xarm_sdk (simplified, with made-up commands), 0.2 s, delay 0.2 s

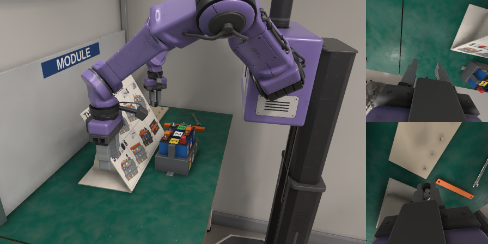R 500 -297 911, 1 0 -100, -82 -58 0, 19. L 467 336 1013, 0 0 -100, -3 -100 0, 46. Base. Camera 195 943 1435, 12 -89 -44, -99 -15 3
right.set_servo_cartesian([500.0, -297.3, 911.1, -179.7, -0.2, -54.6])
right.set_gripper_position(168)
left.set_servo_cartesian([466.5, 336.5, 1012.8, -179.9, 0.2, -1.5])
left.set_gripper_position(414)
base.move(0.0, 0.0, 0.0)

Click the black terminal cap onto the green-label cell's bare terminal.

right.set_servo_cartesian([436.1, -181.7, 948.2, -179.8, -0.1, -41.4])
right.set_gripper_position(0)
left.set_servo_cartesian([466.7, 336.7, 1012.9, -179.9, 0.2, -1.5])
base.move(0.1, 0.0, 0.0)
